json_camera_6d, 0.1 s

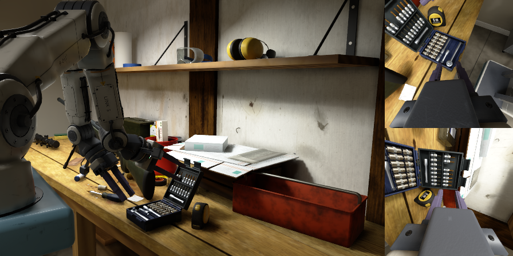R -42 130 981, 66 45 60, 42 -89 20, 30. L -201 205 1000, 62 78 -12, -35 14 -93, 35. Camera 426, 1 -99 -15
{"right": {"position": [-0.042, 0.130, 0.981], "rotation": [-0.622, -0.122, 0.774, 0.420, -0.886, 0.198], "gripper": 0.030}, "left": {"position": [-0.201, 0.205, 1.000], "rotation": [0.705, -0.614, -0.356, -0.348, 0.138, -0.927], "gripper": 0.035}}

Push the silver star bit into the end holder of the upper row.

{"right": {"position": [-0.059, 0.110, 0.964], "rotation": [-0.619, -0.121, 0.776, 0.421, -0.885, 0.198], "gripper": 0.030}, "left": {"position": [-0.218, 0.181, 1.002], "rotation": [0.706, -0.612, -0.357, -0.350, 0.137, -0.927], "gripper": 0.035}}
